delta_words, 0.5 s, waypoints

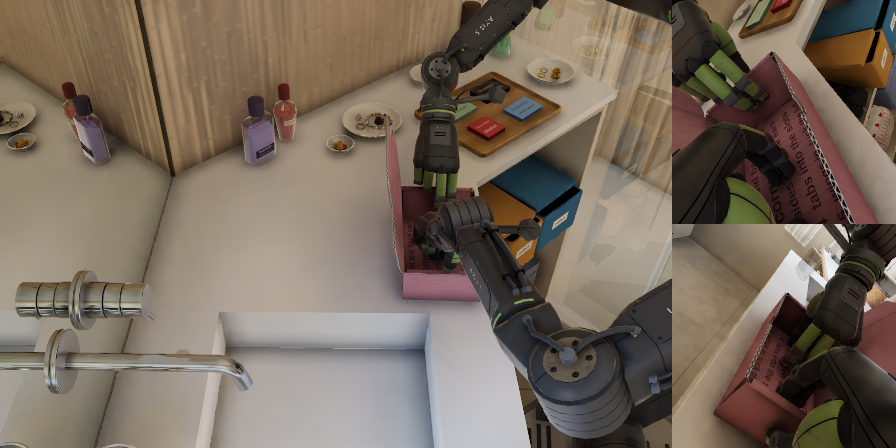R 186 827 950, -2 98 -19, -6 -19 -98, 11, tips 15 35 123, 23 61 124, 6 61 124, -10 42 58, -22 41 53. L 172 848 811, -7 100 1, 3 1 -100, 37, tips 15 -22 123, 24 -74 125, 6 -73 125, -10 -41 62, -22 -40 56. Base. Camera 1715, 0 68 73, 100 0 0

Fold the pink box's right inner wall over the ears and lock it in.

R left 1 tipnear 10 close 11t503531486i497482493m499485494r500501499l500500499 L down 15 near 5 tipnear 1 close 3t501498501i499501500m500501500l501500500 B500500500
